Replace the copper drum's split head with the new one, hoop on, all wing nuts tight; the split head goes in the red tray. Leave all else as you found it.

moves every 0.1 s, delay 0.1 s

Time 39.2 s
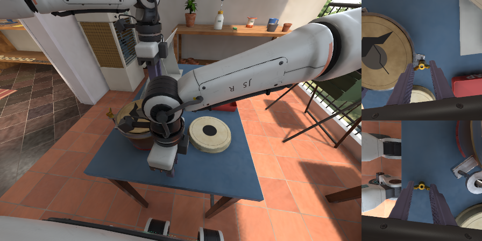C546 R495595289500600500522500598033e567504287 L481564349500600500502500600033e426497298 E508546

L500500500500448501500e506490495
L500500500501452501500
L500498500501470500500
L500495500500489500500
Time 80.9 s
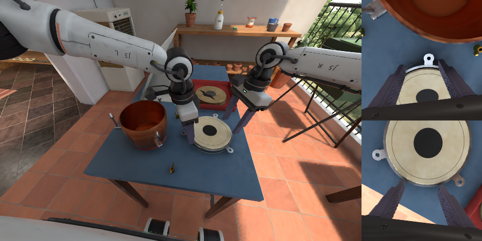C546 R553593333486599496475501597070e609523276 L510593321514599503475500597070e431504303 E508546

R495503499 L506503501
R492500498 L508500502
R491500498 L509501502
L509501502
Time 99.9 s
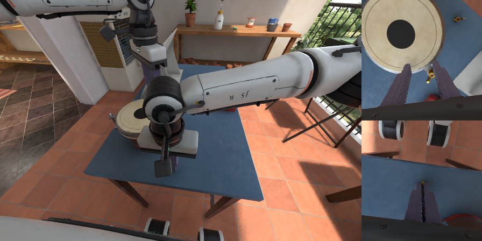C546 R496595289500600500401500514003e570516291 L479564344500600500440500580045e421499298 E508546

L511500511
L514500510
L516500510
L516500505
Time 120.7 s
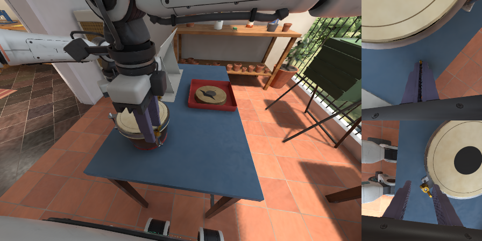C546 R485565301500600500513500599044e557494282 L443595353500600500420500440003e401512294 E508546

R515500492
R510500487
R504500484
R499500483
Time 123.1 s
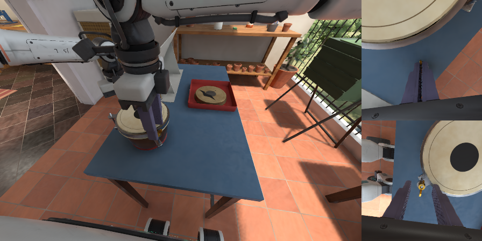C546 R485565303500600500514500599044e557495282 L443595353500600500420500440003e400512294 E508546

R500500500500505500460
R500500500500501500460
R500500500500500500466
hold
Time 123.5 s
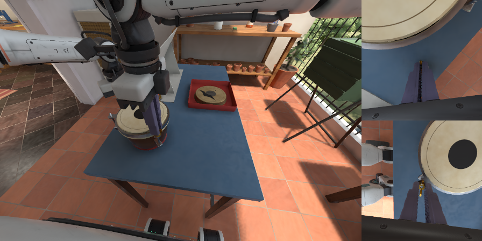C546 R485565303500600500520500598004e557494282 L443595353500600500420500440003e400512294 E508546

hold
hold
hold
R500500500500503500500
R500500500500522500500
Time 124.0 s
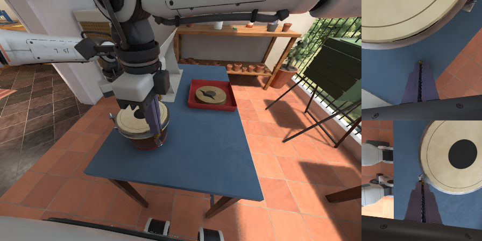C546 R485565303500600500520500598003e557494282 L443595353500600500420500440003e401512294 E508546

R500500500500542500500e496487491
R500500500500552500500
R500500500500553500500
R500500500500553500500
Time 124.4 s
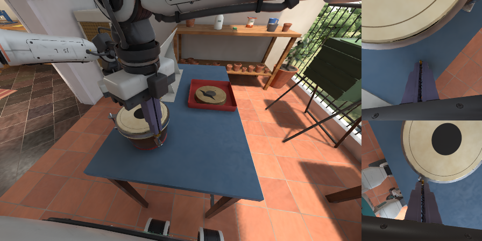C546 R485565303500600500567500575003e556490279 L443595353500600500420500440003e401512294 E508546

R500500500500550499500
R500500500500535499500
R500500500500518500500
R500500500500510500500
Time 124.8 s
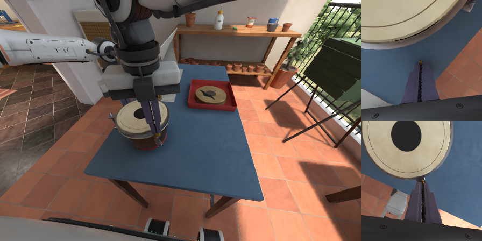C546 R485565303500600500599500513003e554485275 L443595353500600500420500440003e401512294 E508546

R500500500500509500500
R500500500500509500500
R500500500500510500500
R500500500500516500500e495494494
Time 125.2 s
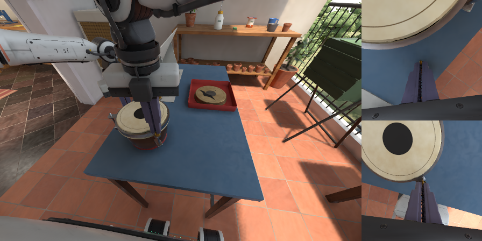C546 R485565303500600500600500501003e553484274 L443595353500600500420500440003e401512294 E508546

R500500500500522500500
R500500500500525500500
R500500500500526500500
R500500500500527500500
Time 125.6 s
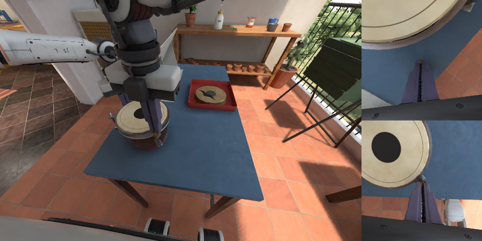C546 R485565303500600500594500467003e551481271 L443595353500600500420500440003e400512294 E508546

R500500500500526500500
R500500500500519500500
R500500500500498500500
hold
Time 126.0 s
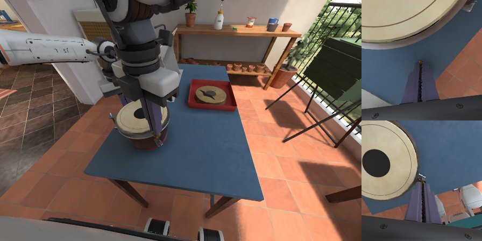C546 R485565303500600500580500441003e550480269 L443595353500600500420500440003e401512294 E508546

hold
hold
hold
R500500500500499500540 L500488500
R500500500500499500540 L500475500
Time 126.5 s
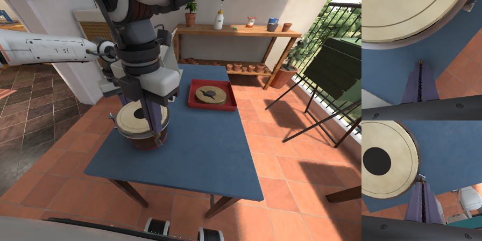C546 R485565303500600500584500446003e550480269 L443595353499600500420500440003e400511293 E508546

R500500500500499500540 L500461500
R500500500500499500527 L500453500
L501448500
L501448499
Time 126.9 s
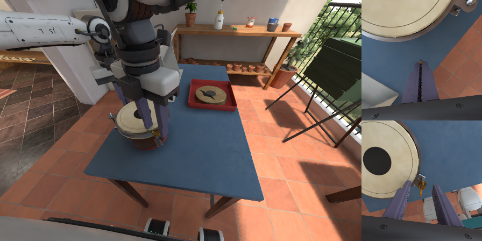C546 R485565303500600500584500446045e550480269 L443580353500600501420500440003e401506291 E508546

L501450497
R500498500 L501456491e505481492
R500489500 L501471477
R502480500500500500540 L502487462
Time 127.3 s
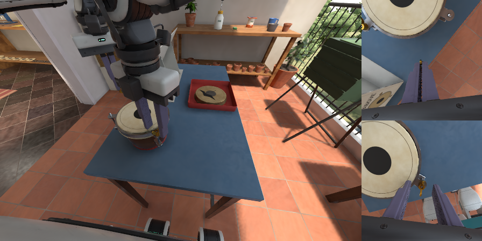C546 R485565303500600500585500447045e550480269 L444558351500600500420500440003e403499289 E508546

R511478499500500500540 L502496452
R524480497500500500540 L503499449
R537487496500500500540 L503501450
R545496496500500500540 L503503456e482502481
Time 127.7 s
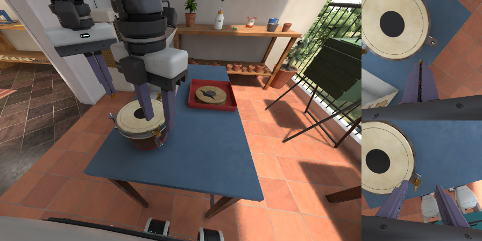C546 R492555303500600500585501447079e560475266 L445555330499600501420500440003e390498277 E508546

R549500495500500500524 L502509472e489502489
R550500495 L501513488e495504497
R549500496 L500511497
R549500495
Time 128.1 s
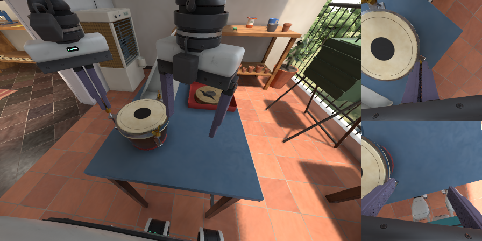C546 R511555301499600501585501447110e575474262 L446558320499600500420500440003e387499274 E508546

R548500495e536501483
R546500495
R535500496499500499500
R523500498
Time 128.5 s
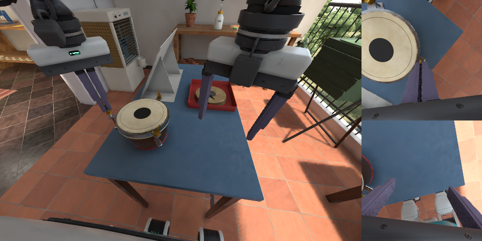C546 R532555299499600501585501447110e592475254 L446559320500600500420500440003e387499274 E508546

R512500500
hold
hold
hold
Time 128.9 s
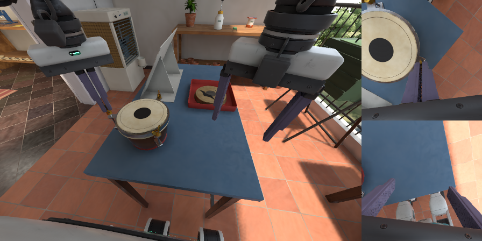C546 R538555298500600500585500447110e596476252 L446559320500600500420500440003e387499274 E508546

hold
L498501503
L496502506
L495502507
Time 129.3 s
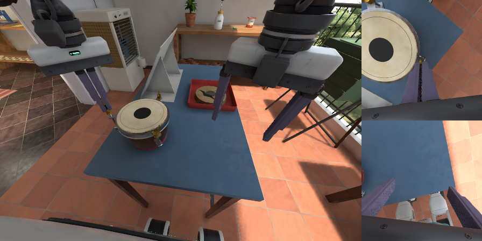C546 R538555298500600500585500447110e596476252 L445559320499600500420500440003e387499274 E508546

L496502506
L498503503
L499504501
L499504500
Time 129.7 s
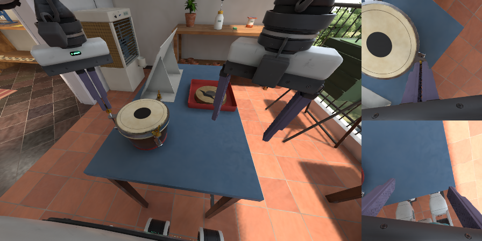C546 R538555298500600500585500447110e596476252 L444560323500600500420500440003e387500274 E508546

L500503500
L500503500
L500503500
hold
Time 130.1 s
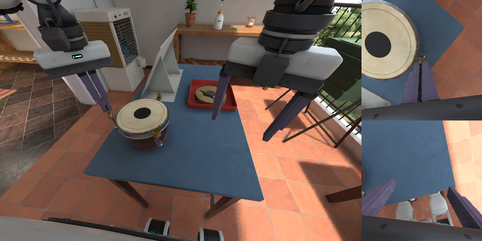C546 R538555298500600500585500447110e596476252 L444562323500600500420500440003e387501274 E508546

L500501500
hold
hold
L500501500
L500503500
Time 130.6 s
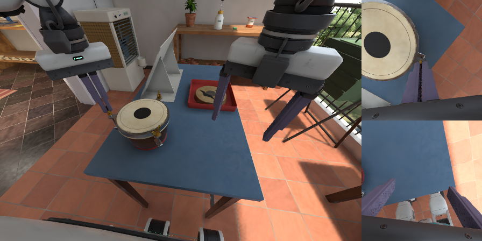C546 R538555298500600500585500447110e596476252 L444562323500600500420500440003e386501274 E508546

L500505500
L500504500500503500500
L500502500500522500500
L501500500500542500500
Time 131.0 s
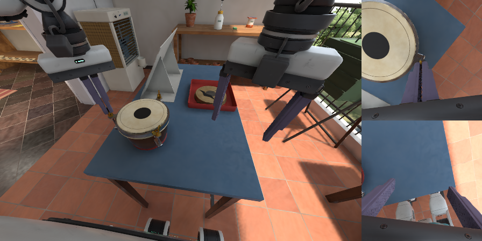C546 R538555298500600500585500447110e596476252 L443564322500600500419500441003e386501275 E508546

L501500500500550500500e499505502
L501500500500552500500
L501500500500552500500
L501501500500552500500e499505502
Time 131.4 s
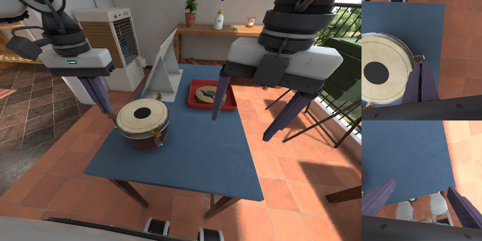C546 R538555298500600500585500447110e596476252 L443564323499600500400499506003e386504276 E508546

L501501500499552500500
L501501500499549500540
L501501500499531499540
L501501500500511500540
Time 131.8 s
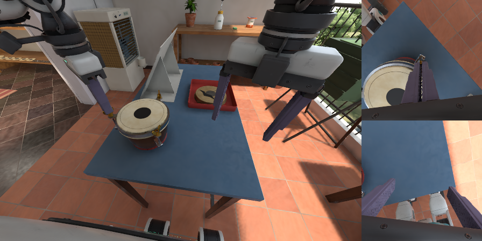C546 R538555298500600500585500447110e596476252 L443564323499600501432499574003e385507277 E508546

L501501500500501500540
L501501500500500500540
L500500500499500500527
hold
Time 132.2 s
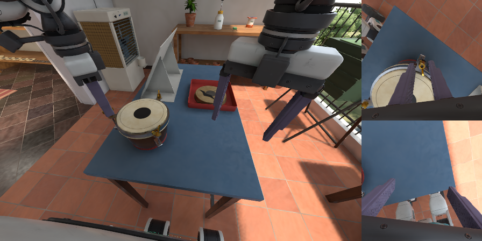C546 R538555298500600500585500447110e596476252 L444564323500600501440499580039e385507277 E508546

hold
L501500500
L509500501
L517500501e510491507
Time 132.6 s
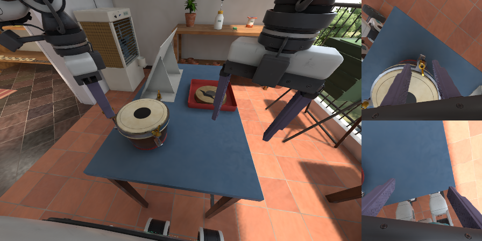C546 R538555298500600500585500447110e596476252 L444564323500600500440500580045e386507278 E508546

L519500499
L517499497
L514500492
L511500488
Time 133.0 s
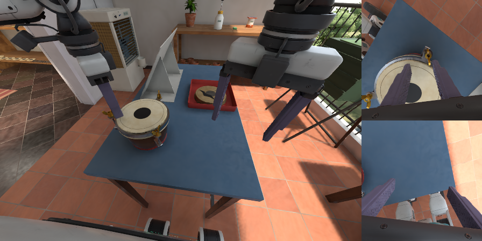C546 R538555298500600500585500447110e596476252 L451564322499600500440500580045e389504280 E508546

R500500499 L506500484
L499500483
L493501486
L489500489
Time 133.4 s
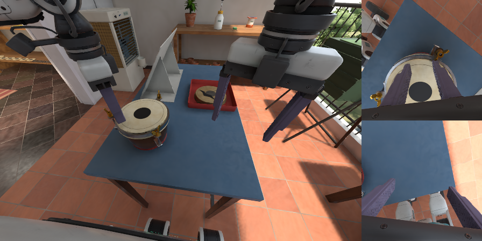C546 R538555298500600500585500447110e596476252 L453564316500600500440499580045e388504279 E508546

L487500489
L485500490
L483500495500499500500
L483500502
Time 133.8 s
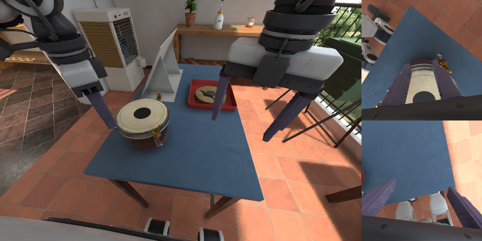C546 R538555298500600500585500447110e596476252 L448564312500600500440500580045e384506275 E508546

L485500508
L488501512
L494501516e504496503
L501501517
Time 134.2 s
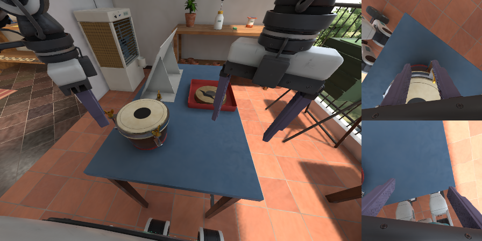C546 R538555298500600500585500447110e596476252 L442564314500600500440500580044e381509273 E508546

L508500514
L511500512
L514500511
L516500510
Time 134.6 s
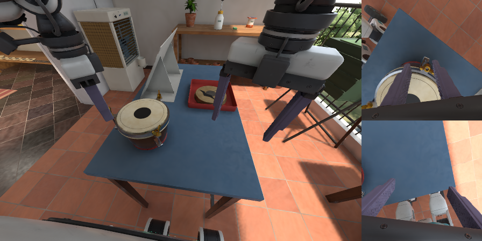C546 R538555298500600500585500447110e596476252 L444564320500600500439500580045e385507276 E508546

L516500505
L516500498
L514500492
L512500487
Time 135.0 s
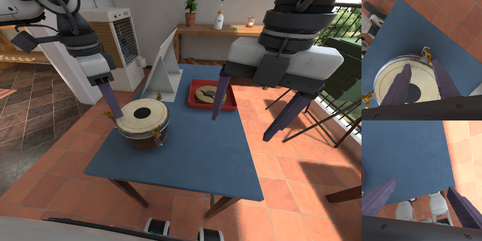C546 R538555298500600500585500447110e596476252 L451564322499600500439500580045e389504280 E508546

L506500484
L499499483
L492500487
L489500489
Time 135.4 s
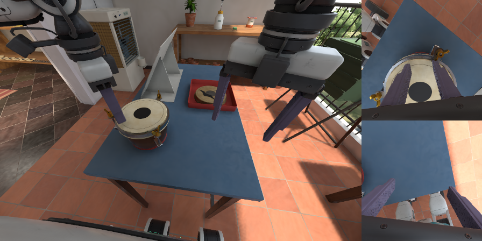C546 R538555298500600500585500447110e596476252 L453564315500600501440499580045e387504278 E508546

L486500489
L485500490
L484500495
L485500501e492503491
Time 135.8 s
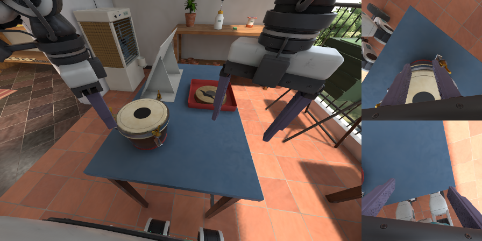C546 R538555298500600500585500447110e596476252 L448564312500600501440500580045e383507275 E508546

L490500502
hold
hold
hold
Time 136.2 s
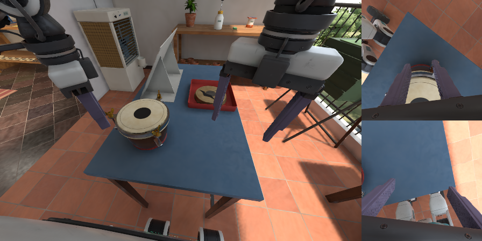C546 R538555298500600500585500447110e596476252 L444564312500600500440500580045e381508272 E508546

L495500506
L491500513
L494500517
L500501517
